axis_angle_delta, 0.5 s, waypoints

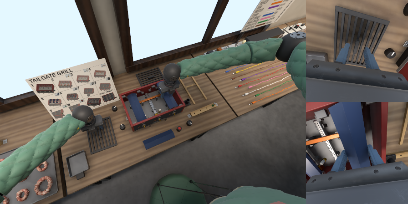R 699 -112 140, -1 0 -100, -1 -100 0, 55. L 684 346 74, 0 0 -100, -5 -100 0, 40. Base. Camera 330 186 905, 41 -23 -88, -41 -91 4

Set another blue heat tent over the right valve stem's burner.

right position: 0.0 0.0 -2.9; rotation: 0.35 -0.93 -0.08 0.5; gripper: 4.6
left position: 0.0 0.0 0.0; rotation: 0.69 -0.01 0.73 0.1
base: 0.0 0.0 0.0
